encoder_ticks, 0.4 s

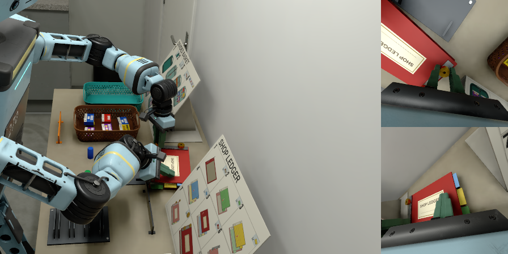R joints 70 5 -90 83 11 -59 -71, 535 106 49, 72 31 -62, -1 -88 -47, 0. L joints 82 46 -85 87 78 -81 -109, 499 286 54, -1 -1 -100, -48 88 0, 23. Torso joints 505. Base. Camera 417 -1148 965, 11 86 -50, 99 -7 11
2844,2107,1024,2990,2169,1371,1239,0,2975,2566,1085,3041,2931,1125,806,23,505,0,0,2048

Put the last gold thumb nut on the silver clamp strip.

2844,2108,1023,2987,2174,1369,1237,0,2999,2572,1054,3047,2944,1145,314,34,504,0,0,2048
